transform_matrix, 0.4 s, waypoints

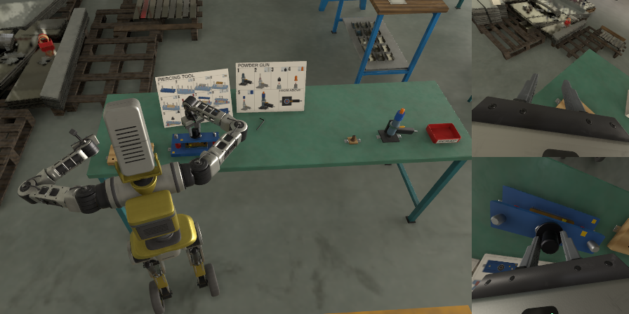R 472 -275 142, 1 0 -100, -29 96 0, 40. L 484 278 246, 79 32 -53, 38 -92 0, 48. Base. Camera -785 -128 1518, 59 -18 -79, -30 -95 -1
right matrix: -0.958 -0.287 0.006 0.472 -0.287 0.958 0.000 -0.275 -0.006 -0.002 -1.000 0.142; gripper: 0.040
left matrix: 0.487 0.382 0.785 0.484 0.203 -0.924 0.324 0.278 0.850 0.002 -0.528 0.246; gripper: 0.048
base: 0.000 0.000 0.000

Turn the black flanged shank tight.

right matrix: -0.960 -0.281 0.006 0.472 -0.281 0.960 -0.001 -0.275 -0.006 -0.002 -1.000 0.143; gripper: 0.000
left matrix: 0.487 0.383 0.785 0.484 0.203 -0.924 0.324 0.277 0.850 0.002 -0.528 0.247
